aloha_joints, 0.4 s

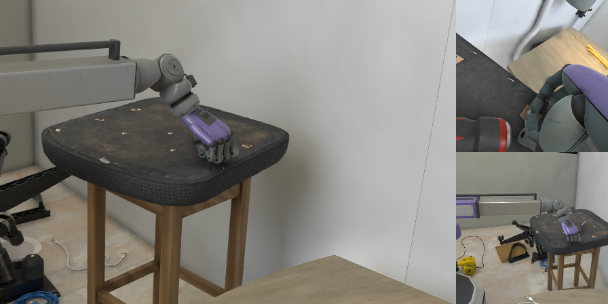R joints -61 87 314 -34 -67 82, 553 729 196, 3 19 -98, 99 -16 0, 0, tips 18 38 103, 20 57 103, 6 34 80, -9 30 72, -17 31 64. Torso joints 431. Camera 964 -712 783, -24 90 -35, 96 28 7
[-1.064, 1.522, 0.314, -0.590, -1.176, 1.423, 0.00, 0.018, 0.038, 0.103, 0.020, 0.057, 0.103, 0.006, 0.034, 0.080, -0.009, 0.030, 0.072, -0.017, 0.031, 0.064, 0.431]

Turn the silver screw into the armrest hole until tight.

[-1.024, 1.531, 0.297, -0.435, -1.019, 0.943, 0.00, 0.018, 0.036, 0.103, 0.020, 0.059, 0.104, 0.006, 0.034, 0.080, -0.008, 0.030, 0.072, -0.017, 0.031, 0.064, 0.431]
